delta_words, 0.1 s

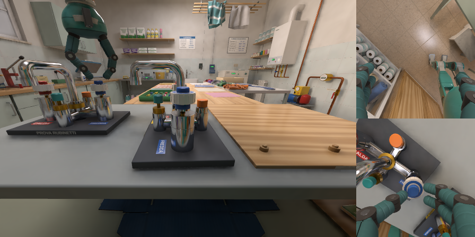R -224 1 371, 3 100 2, 77 -3 64, 24, tips 0 -21 145, 12 20 147, -12 20 147. L -406 -105 -229, 0 100 0, 70 0 72, 126, tips 0 75 145, 12 -74 147, -12 -74 147. Base. Head -46 20. Camera 1012, 0 34 94, 100 0 0

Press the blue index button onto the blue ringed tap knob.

R right 10 away 8 tipaway 0 open 1t500500500i500499500 L right 0 B500500500
